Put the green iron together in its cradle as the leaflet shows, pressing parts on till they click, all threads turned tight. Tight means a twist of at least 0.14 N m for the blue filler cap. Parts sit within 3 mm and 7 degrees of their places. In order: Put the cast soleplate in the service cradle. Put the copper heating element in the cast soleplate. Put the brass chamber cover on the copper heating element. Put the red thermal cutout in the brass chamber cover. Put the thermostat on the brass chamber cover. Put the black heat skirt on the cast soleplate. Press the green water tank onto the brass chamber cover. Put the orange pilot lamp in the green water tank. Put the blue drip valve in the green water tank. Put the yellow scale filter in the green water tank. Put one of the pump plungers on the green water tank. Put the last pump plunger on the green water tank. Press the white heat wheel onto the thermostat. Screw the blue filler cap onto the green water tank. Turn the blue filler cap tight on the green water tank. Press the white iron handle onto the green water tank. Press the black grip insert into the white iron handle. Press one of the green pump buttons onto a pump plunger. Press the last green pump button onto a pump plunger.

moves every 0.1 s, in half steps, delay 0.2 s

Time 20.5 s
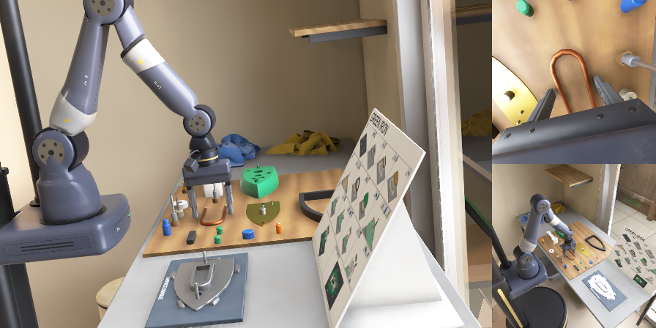C513 R464611621500600500400500504074e422479625

hold
R498500501502502499474
hold
R499498498500500500500
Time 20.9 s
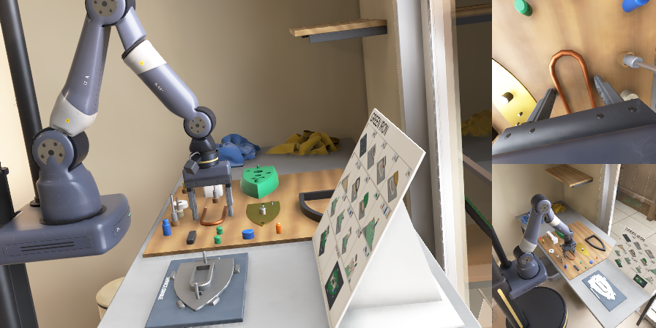C513 R464612621500600500400500504074e423480625

hold
hold
hold
hold
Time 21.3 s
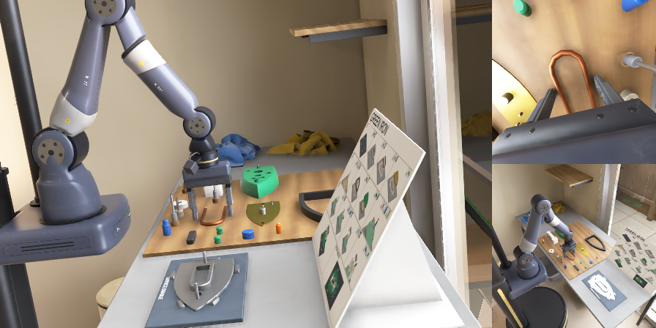C513 R464612620500600500400500504071e423480625

hold
R500498500
R499486498
R499472494
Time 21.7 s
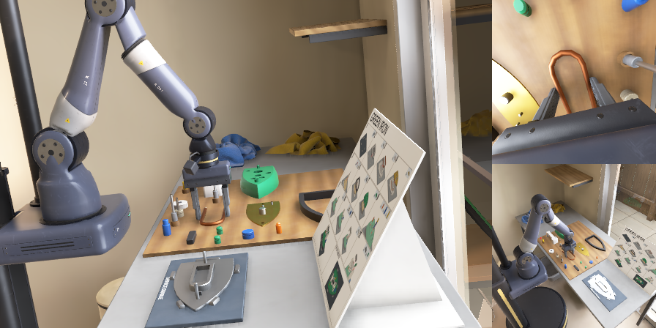C513 R464612620500600500400500504060e423480625

R497454477
R497444456
R497460431
R498484411
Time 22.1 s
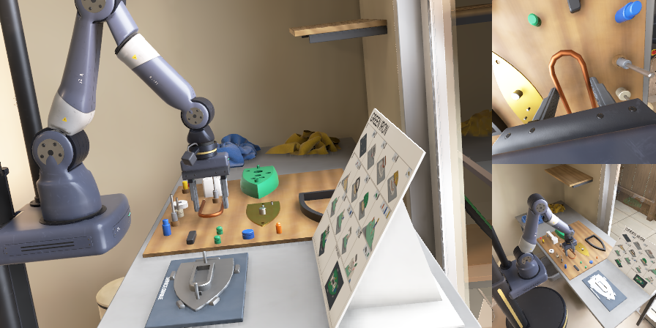C513 R464605617501600500400501504060e418477624

R497496402
R497498402
R498500399
R496500400
